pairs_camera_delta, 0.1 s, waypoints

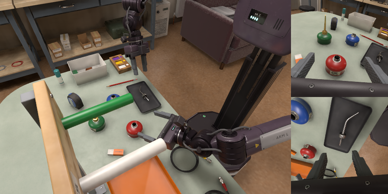R -23 -122 835, 15 92 37, 68 -37 63, 50. L 15 100 670, -79 -19 59, 55 -66 52, 100. Camera 668, 1 -69 -73

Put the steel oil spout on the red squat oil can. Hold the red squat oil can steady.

R: position x=-1 y=+25 z=+13 rotation rx=+12.1 ry=+9.0 rz=+7.4 | L: position x=-13 y=+11 z=+18 rotation rx=-5.1 ry=+1.1 rz=-0.4
